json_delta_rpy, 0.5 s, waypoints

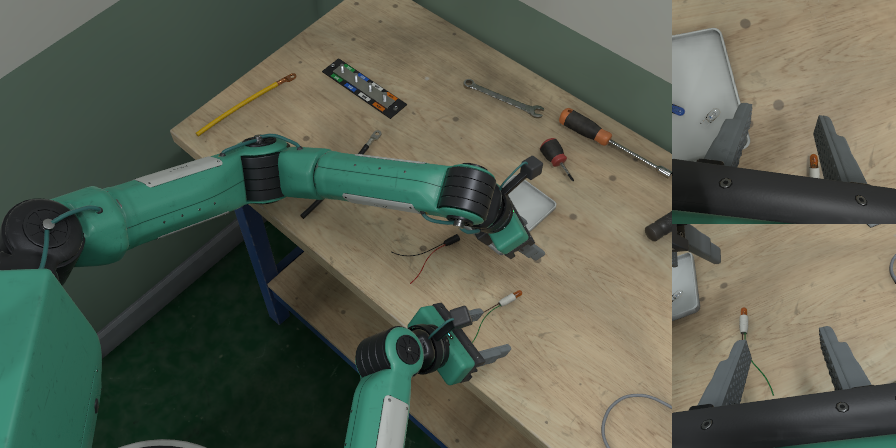R 700 208 97, 72 42 -56, 50 -87 0, 60. L 782 381 88, 53 15 -84, 31 -95 3, 55. Camera 565 -329 1225, -7 55 -83, 100 0 -8

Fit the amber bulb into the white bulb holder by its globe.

{"right": {"position": {"x": 0.0, "y": -4.0, "z": 2.0}, "rotation": {"roll": -0.5, "pitch": -0.1, "yaw": -0.3}}, "left": {"position": {"x": -0.1, "y": 22.0, "z": 22.0}, "rotation": {"roll": 6.9, "pitch": -15.1, "yaw": -5.6}, "grip": 0.54}}
